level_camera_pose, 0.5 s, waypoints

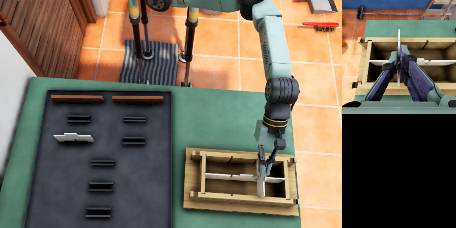R 293 888 190, -4 73 -68, -100 1 6, 3. Base. Camera 1048, 2 93 38, 100 -2 0
R573722297496573432400501506003 B500500500

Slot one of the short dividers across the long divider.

R573728298496572430400501506000
